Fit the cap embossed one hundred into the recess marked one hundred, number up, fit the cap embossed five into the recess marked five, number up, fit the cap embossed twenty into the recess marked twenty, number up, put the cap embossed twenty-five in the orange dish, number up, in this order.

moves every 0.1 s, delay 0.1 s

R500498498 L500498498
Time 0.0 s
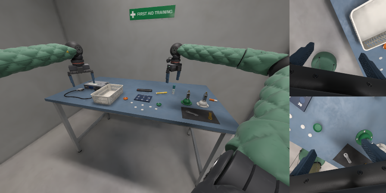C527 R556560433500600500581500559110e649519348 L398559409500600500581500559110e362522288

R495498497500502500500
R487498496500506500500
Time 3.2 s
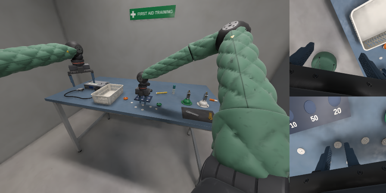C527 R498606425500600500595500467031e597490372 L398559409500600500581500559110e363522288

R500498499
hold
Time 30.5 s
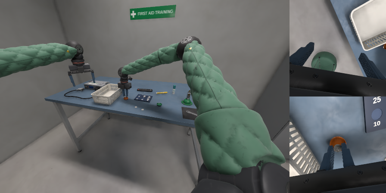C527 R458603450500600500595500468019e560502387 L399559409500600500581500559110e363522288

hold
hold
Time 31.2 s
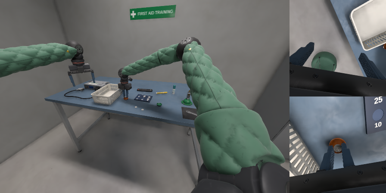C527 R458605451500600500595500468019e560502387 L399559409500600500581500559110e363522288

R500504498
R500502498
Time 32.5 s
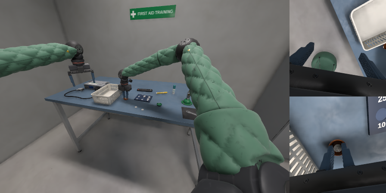C527 R458607451500600500595500468019e559503388 L399559409500600500581500559110e363522288

hold
hold
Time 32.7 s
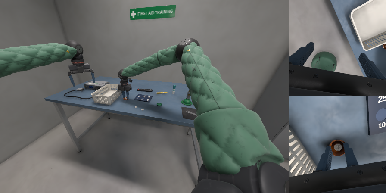C527 R458607451500600500595500468029e559504388 L399559409500600500581500559110e363522288

R500494498
R500487498
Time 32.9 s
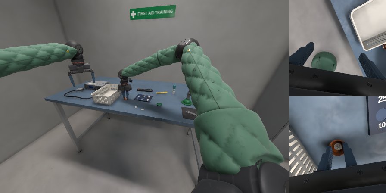C527 R458607451500600500595500468026e559504388 L399559409500600500581500559110e363522288

R500474498500500500534
R500461499
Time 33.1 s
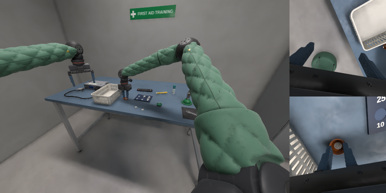C527 R458605450500600500595500468026e560503388 L399559409500600500581500559110e363522288

R500452499
R500451498
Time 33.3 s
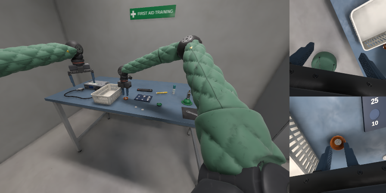C527 R458598450500600500595500468040e561500386 L399559409500600500581500559110e363522288

R500458498
R499468499
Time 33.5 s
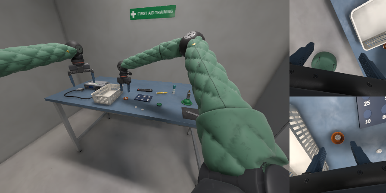C527 R458588450500600500595500468060e562496384 L399559409500600500581500559110e363522288

R499483499
R500492499
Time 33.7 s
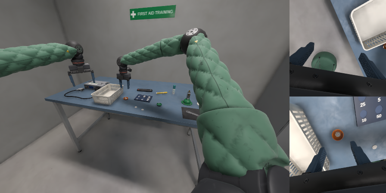C527 R458581451500600500595500468060e562494383 L398559409500600500581500559110e363522288

hold
hold
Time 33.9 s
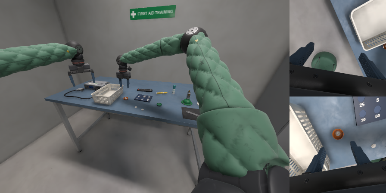C527 R458580451500600500595500468060e562493383 L399559409500600500581500559110e363522288

hold
hold
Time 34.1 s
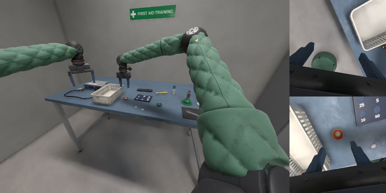C527 R458580451500600500595500468060e563493383 L399559409500600500581500559110e363522288

hold
hold
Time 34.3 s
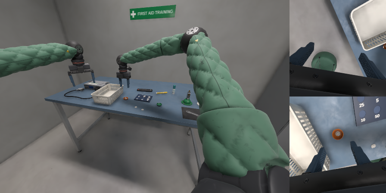C527 R458580451500600500595500468060e563493383 L399559409500600500581500559110e363522288

hold
hold
